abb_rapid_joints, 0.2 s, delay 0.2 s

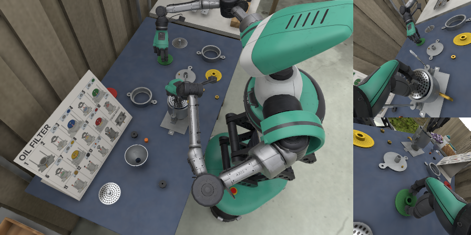R joints 83 78 -82 75 127 -81 -96, 466 -439 810, -1 1 -100, 7 100 0, 37, tips 15 20 125, 24 73 126, 7 72 125, -10 40 66, -21 40 59. L joints 86 30 -72 122 66 -69 27, 402 -80 925, 2 -4 -100, -46 89 -5, 5, tips 15 -35 124, 23 -57 125, 6 -55 125, -10 -43 56, -22 -42 50. Torso joints 183. Base. Camera 420 562 1810, -1 -52 -85, -100 2 -1
T_ROB_R: MoveAbsJ [83.0,77.5,-82.3,75.0,126.7,-80.8,-95.8], vmax, fine, tool0;
T_ROB_R: g_MoveTo 37.2;
T_ROB_R: Set_thumb [14.6,20.3,124.7];
T_ROB_R: Set_index [24.0,72.8,125.5];
T_ROB_R: Set_middle [6.8,72.3,125.2];
T_ROB_R: Set_ring [-9.9,40.2,65.8];
T_ROB_R: Set_little [-21.2,39.6,59.2];
T_ROB_L: MoveAbsJ [86.3,30.4,-72.4,122.2,66.1,-69.3,27.0], vmax, fine, tool0;
T_ROB_L: g_MoveTo 5.3;
T_ROB_L: Set_thumb [15.2,-35.5,124.2];
T_ROB_L: Set_index [23.4,-56.8,125.5];
T_ROB_L: Set_middle [6.2,-54.8,125.1];
T_ROB_L: Set_ring [-10.0,-43.3,55.6];
T_ROB_L: Set_little [-21.9,-42.2,50.4];
Set_torso [182.9];
Set_base [0.0,0.0,0.0];

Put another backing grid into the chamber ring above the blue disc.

T_ROB_R: MoveAbsJ [82.2,77.2,-82.4,74.6,126.8,-80.0,-96.4], vmax, fine, tool0;
T_ROB_R: g_MoveTo 37.0;
T_ROB_R: Set_thumb [14.8,19.9,123.9];
T_ROB_R: Set_index [24.0,72.9,125.6];
T_ROB_R: Set_middle [6.5,71.6,125.2];
T_ROB_R: Set_ring [-10.0,40.3,65.3];
T_ROB_R: Set_little [-20.9,39.6,59.2];
T_ROB_L: MoveAbsJ [84.3,31.5,-75.0,122.7,62.9,-66.2,27.2], vmax, fine, tool0;
T_ROB_L: g_MoveTo 0.0;
T_ROB_L: Set_thumb [14.7,-45.5,121.2];
T_ROB_L: Set_index [22.2,-51.1,123.6];
T_ROB_L: Set_middle [5.8,-50.4,123.1];
T_ROB_L: Set_ring [-10.1,-43.6,55.5];
T_ROB_L: Set_little [-21.5,-42.2,50.3];
Set_base [0.0,-0.2,0.0];
